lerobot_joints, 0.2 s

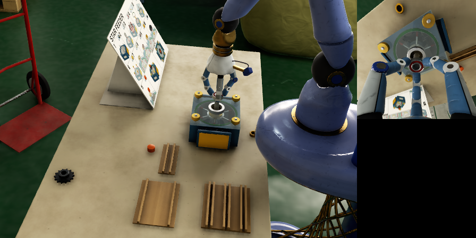R joints -13 14 -23 135 11 33 -62, 372 -42 144, -1 0 -100, 72 69 0, 29, tips 0 -23 146, 19 11 146, -19 11 146. Torso joints 591. Base. Camera 149 1162 980, 22 -76 -61, -95 -31 4
{"j1.pos": -13.4, "j2.pos": 14.4, "j3.pos": -23.0, "j4.pos": 134.6, "j5.pos": 10.5, "j6.pos": 33.0, "j7.pos": -61.7, "grip.pos": 21, "thumb_x.pos": 0.0, "thumb_y.pos": -22.6, "thumb_z.pos": 146.1, "index_x.pos": 19.5, "index_y.pos": 11.4, "index_z.pos": 145.8, "middle_x.pos": -19.4, "middle_y.pos": 11.4, "middle_z.pos": 146.0, "t1.pos": 590.6, "forward.pos": 0.0, "left.pos": 0.0, "turn_left.pos": 0.0}

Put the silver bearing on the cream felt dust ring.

{"j1.pos": -13.0, "j2.pos": 15.3, "j3.pos": -22.5, "j4.pos": 134.7, "j5.pos": 11.4, "j6.pos": 31.9, "j7.pos": -62.4, "grip.pos": 10, "thumb_x.pos": 0.0, "thumb_y.pos": -13.2, "thumb_z.pos": 142.5, "index_x.pos": 5.6, "index_y.pos": 5.3, "index_z.pos": 139.1, "middle_x.pos": -6.1, "middle_y.pos": 3.8, "middle_z.pos": 139.7, "t1.pos": 590.6, "forward.pos": 0.0, "left.pos": 0.0, "turn_left.pos": 0.0}
